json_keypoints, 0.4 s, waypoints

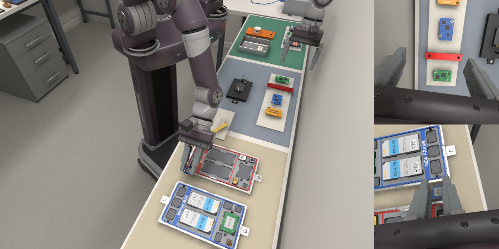R 465 -344 913, 28 -62 -74, -91 -41 0, 21. L 457 220 1012, 9 -24 -97, -95 -31 -2, 94. Camera 756 -625 1550, -49 46 -74, 69 73 0
{"right": {"points": [431.4, -270.2, 1001.7, 483.5, -335.9, 913.4, 446.1, -352.8, 913.5]}, "left": {"points": [445.3, 248.1, 1128.4, 402.4, 202.1, 1011.4, 510.9, 237.0, 1013.4]}}

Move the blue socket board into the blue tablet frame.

{"right": {"points": [462.4, -341.8, 996.1, 513.2, -408.6, 908.4, 479.4, -424.0, 908.3]}, "left": {"points": [445.3, 248.0, 1128.4, 402.3, 202.1, 1011.4, 510.8, 236.9, 1013.4]}}
